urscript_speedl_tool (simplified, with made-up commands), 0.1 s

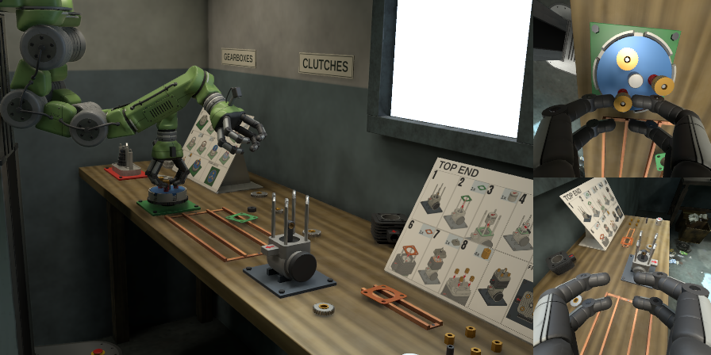R -33 278 1491, 60 59 -54, -66 0 -75, 28, tips 18 -22 131, 18 22 131, -18 21 130, -18 -22 130. L -303 469 1827, 0 100 0, 83 0 55, 19, tips 19 18 131, 18 -17 131, -18 -16 130, -18 16 130. Base. Camera 548, 0 23 97, 100 -1 0

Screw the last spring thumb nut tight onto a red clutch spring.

right: speedl(in_tool([0.000, 0.000, 0.000, 0.00, 0.00, 0.00]), a=5)
right: rq_move(198)
right: set_thumb([0.000, 0.000, 0.000])
right: set_index([0.000, 0.000, 0.000])
right: set_middle([0.000, 0.000, 0.000])
right: set_ring([0.000, 0.000, 0.000])
left: speedl(in_tool([0.000, 0.000, 0.000, 0.00, 0.00, 0.00]), a=5)
left: rq_move(213)
left: set_thumb([0.000, 0.000, 0.000])
left: set_index([0.000, -0.024, 0.001])
left: set_middle([0.000, 0.013, 0.000])
left: set_ring([0.000, -0.013, 0.000])
set_base([0.000, 0.000, 0.00])
